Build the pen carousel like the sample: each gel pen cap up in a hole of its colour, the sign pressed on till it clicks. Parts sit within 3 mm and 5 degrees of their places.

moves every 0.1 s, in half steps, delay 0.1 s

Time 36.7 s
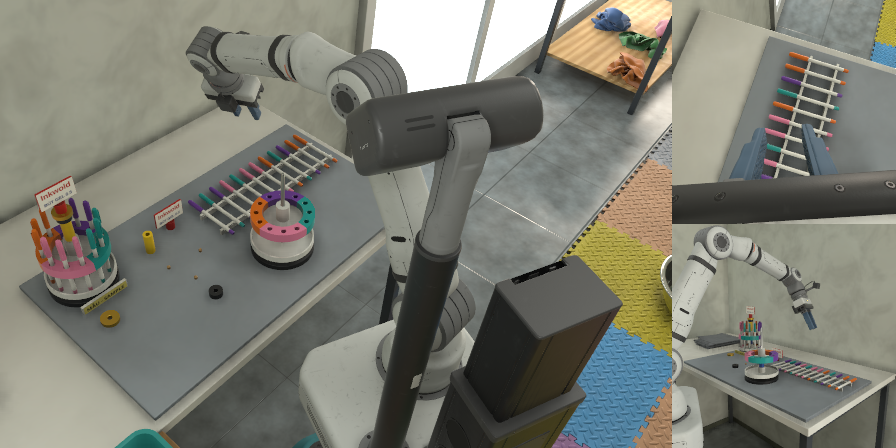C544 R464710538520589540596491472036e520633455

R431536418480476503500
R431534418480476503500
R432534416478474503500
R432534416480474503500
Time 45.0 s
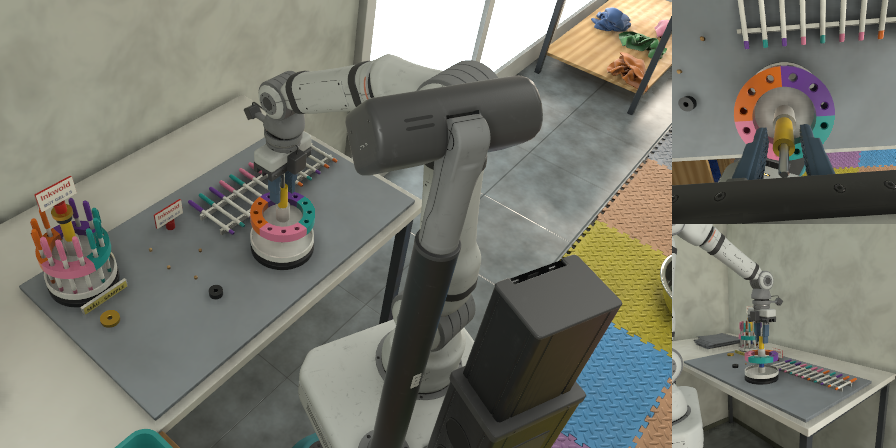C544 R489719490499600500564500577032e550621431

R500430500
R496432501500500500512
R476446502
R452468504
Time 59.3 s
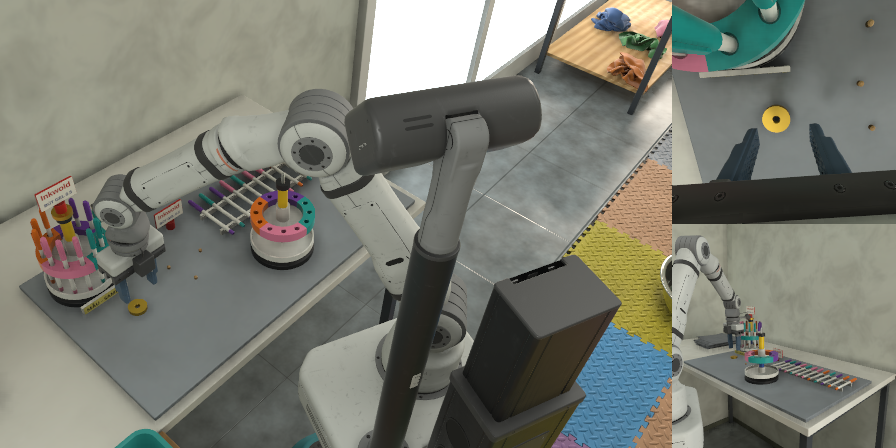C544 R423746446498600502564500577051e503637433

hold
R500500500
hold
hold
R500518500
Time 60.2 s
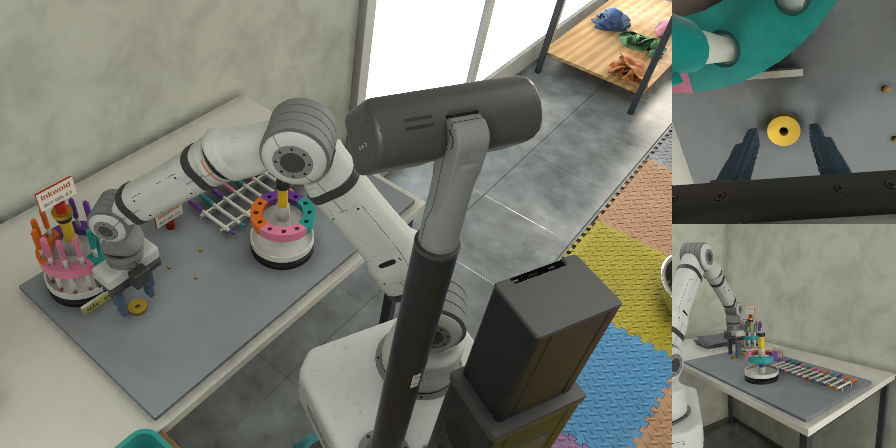C544 R422754445500600500564500577051e497641433

R500506500
hold
R500500500500500500479
R500500500
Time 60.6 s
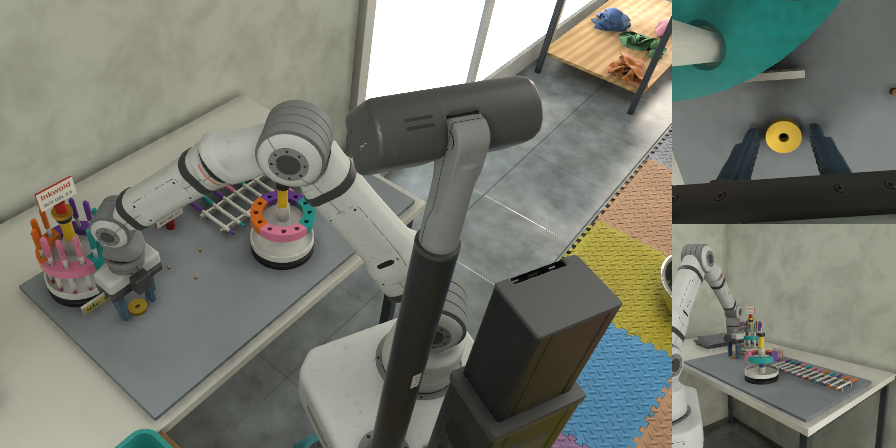C544 R422756445500600500564500577051e496642434

hold
hold
hold
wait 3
R504472501
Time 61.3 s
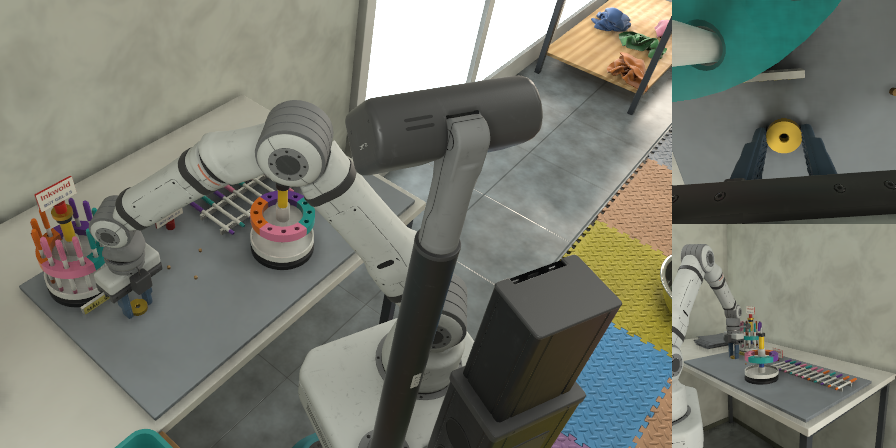C544 R422756445500600500564500577034e496642434

R511444506
R529424519
R548422532
R564422542500500500500
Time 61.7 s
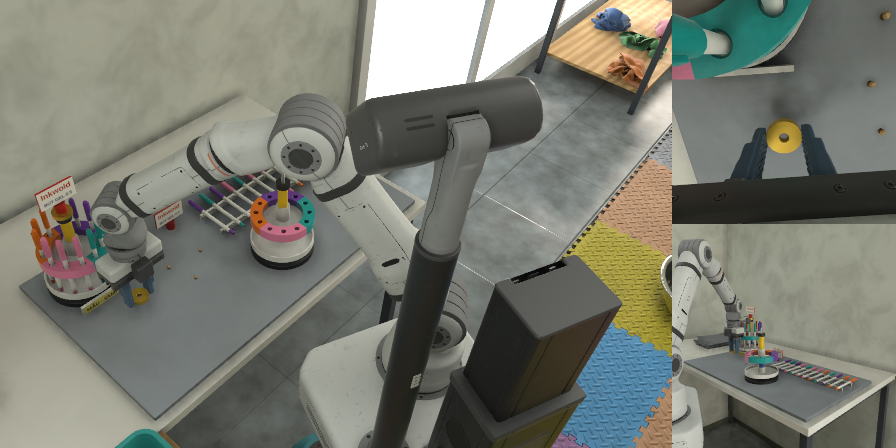C544 R426745447500600500564500577034e506635434

R569424546
R571430546
R573432547
R572434549
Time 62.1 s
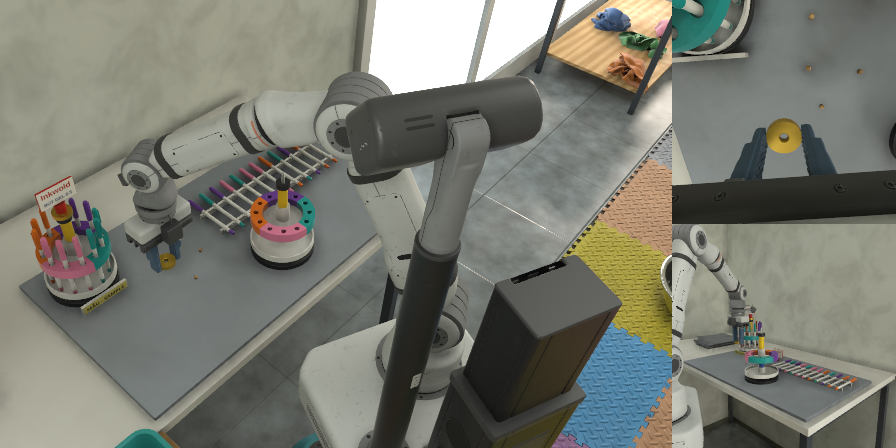C544 R440730457500600500564500577034e523627434

R574436549
R576438550
R576438550
R578442551
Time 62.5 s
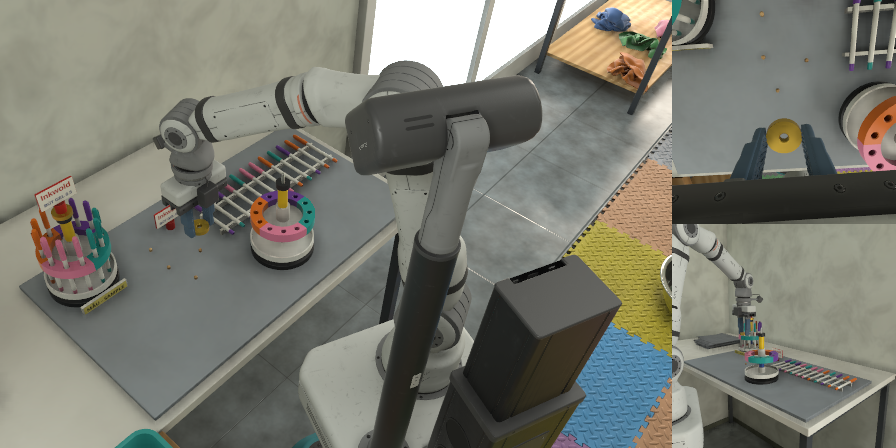C544 R453718466500600500564500577034e534624433

R578444551
R579444551
R579446553
R583452555
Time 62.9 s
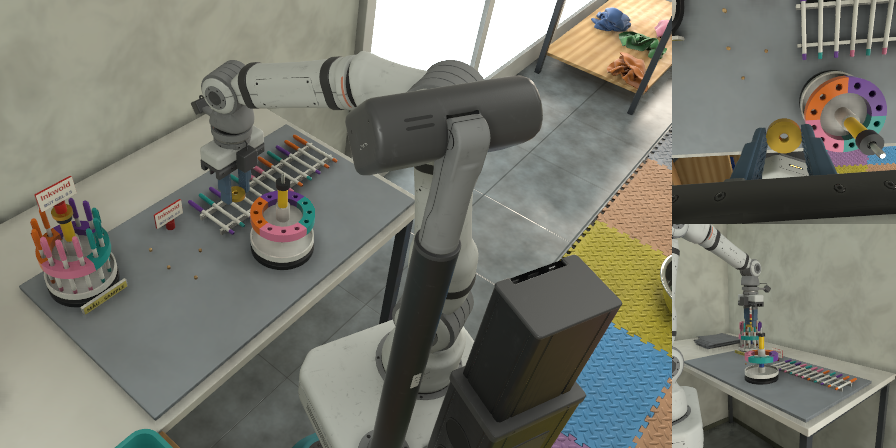C544 R472704478500600500564500577034e549621429

R581462554
R569488545
R549514534
R525522519
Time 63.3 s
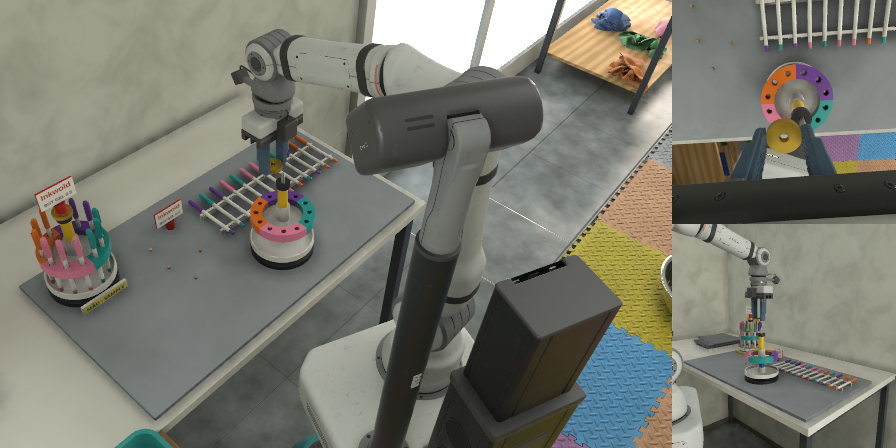C544 R486698488500600500564500577034e554620427

R508514507
R500508500
hold
hold
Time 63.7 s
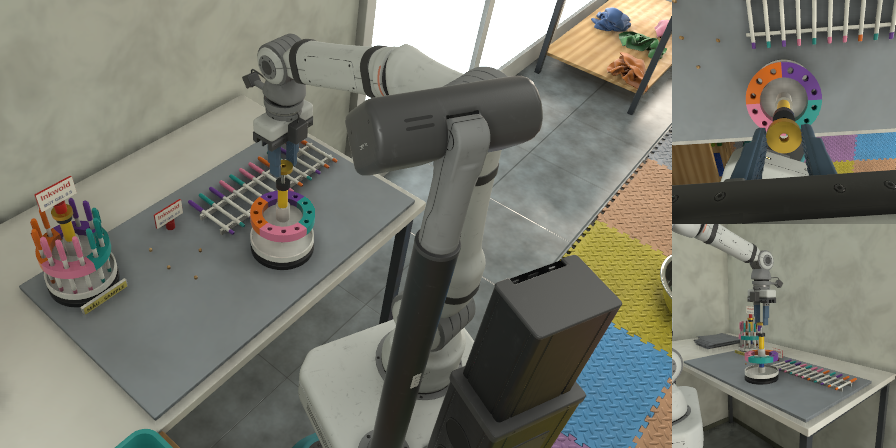C544 R489702490500600500564500577034e554620427

R500498500
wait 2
R499504502
R499510502
R500516500
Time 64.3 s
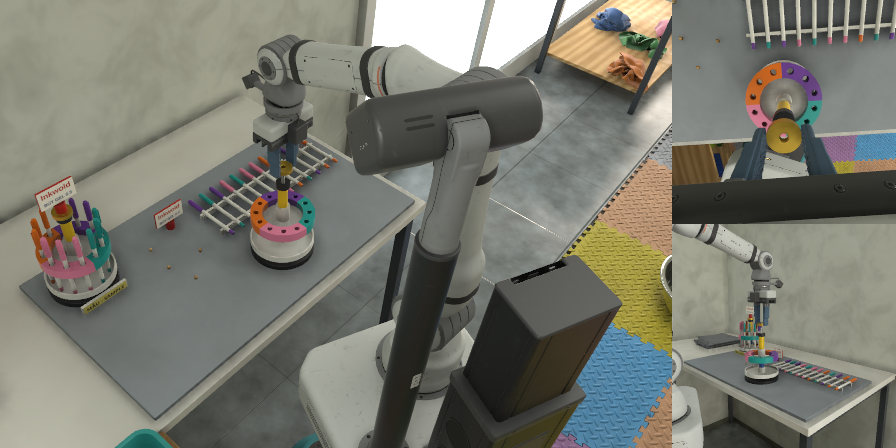C544 R489702490500600500564500577034e554620427

R500516500
R500520500
R500524500
R501524498
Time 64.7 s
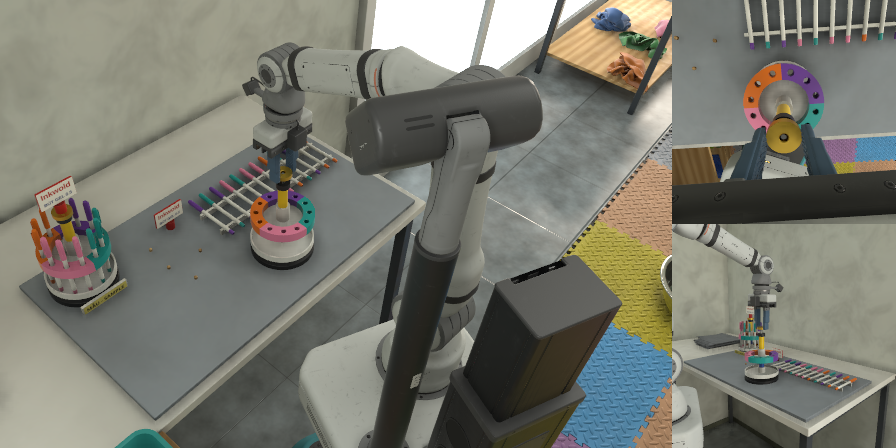C544 R489707490500600500564500577034e553620428

R500518500
R500510500
hold
hold
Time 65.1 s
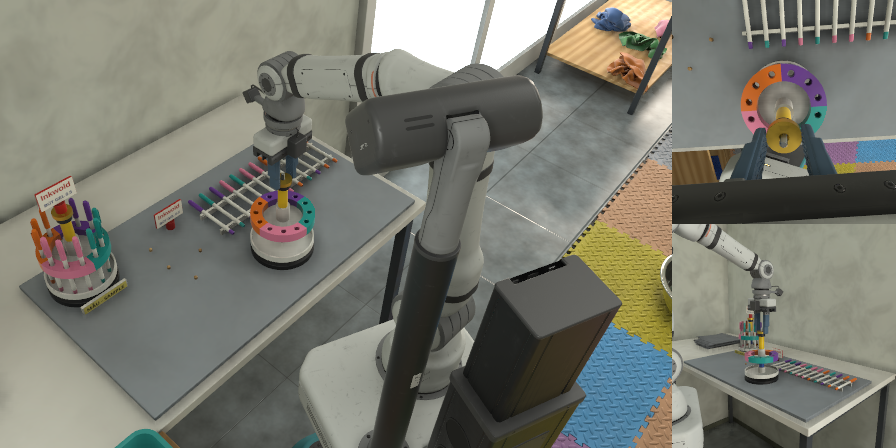C544 R489710490500600500564500577034e553620429

R500500500500500500512
hold
hold
hold
hold
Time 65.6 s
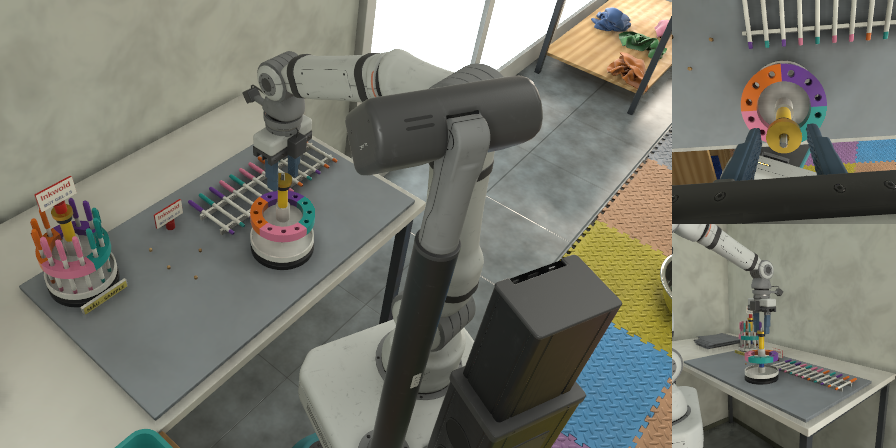C544 R489710490500600500564500577046e553621429

hold
R500474500
R497454503498500499475
R484462522496500494500
R465492545491502490500
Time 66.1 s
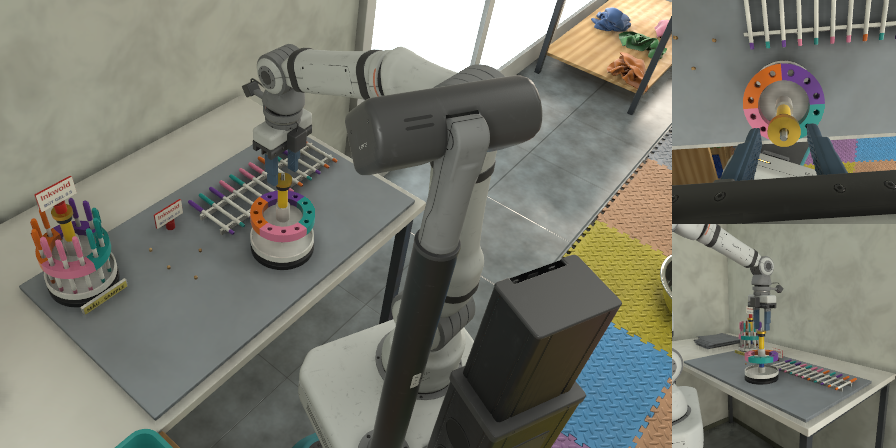C544 R488704491501600500564500577046e552621429

R451528561489502488500
R448550564489502488500
R448564562489500488500
R450568565491500488500
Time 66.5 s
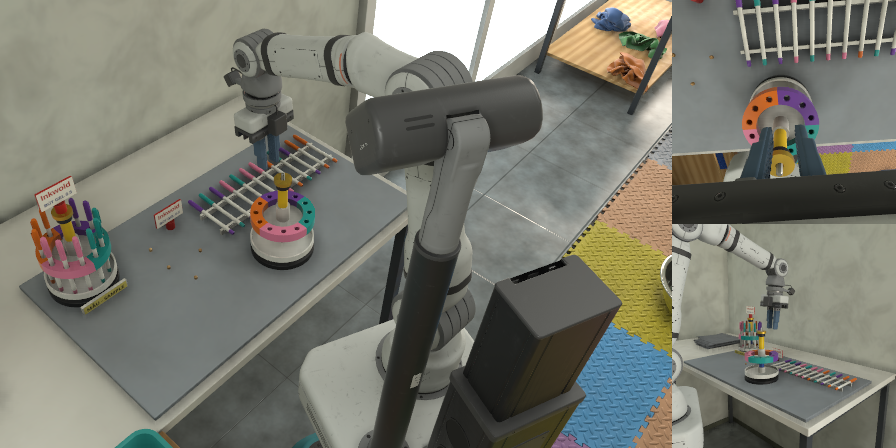C544 R478710503509599492565500576021e535626447

R450570563491500488500
R451570561491502490500
R451572561491502490500
R452570559493502491500
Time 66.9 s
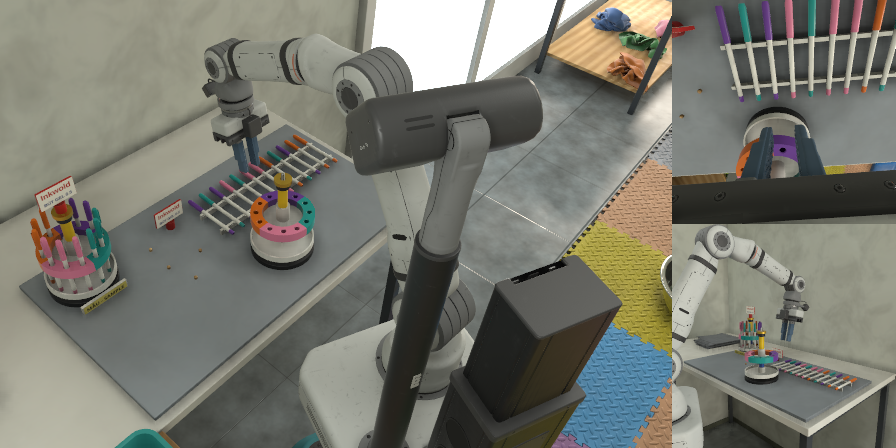C544 R468725516518597485565500576021e518638464

R452572559493500491500
R453572560494500492500
R457566555
R463554544
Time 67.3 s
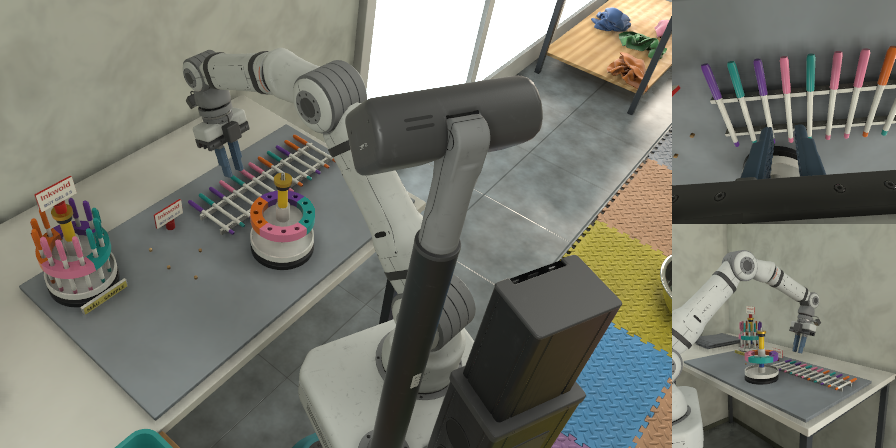C544 R458740528524595480566499575021e505655478

R477534528
R489518513
R497504503
hold
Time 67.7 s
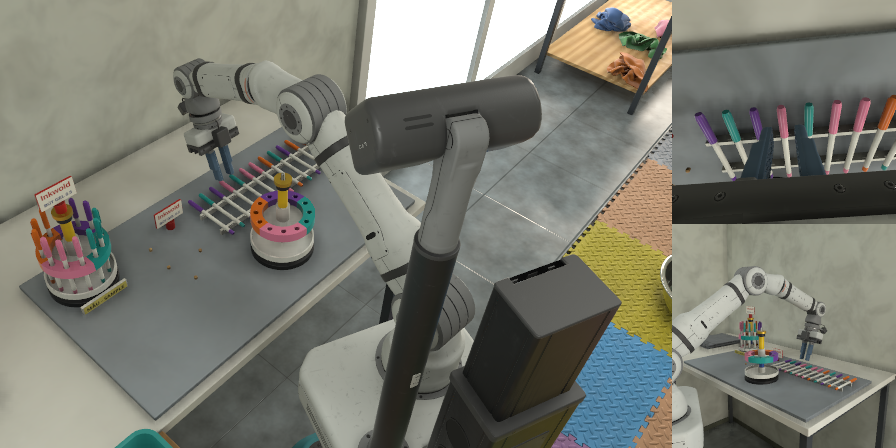C544 R454747533524595480566499575021e502661482

hold
R500498500
R500502500
R500516500
R500532500
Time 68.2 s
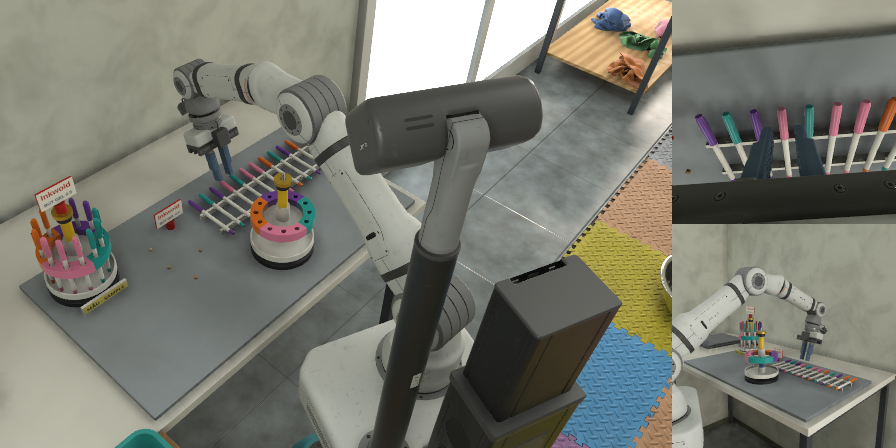C544 R454748533524595480566499575021e502661482

R500536500
R501530498
R501516498
R500506500
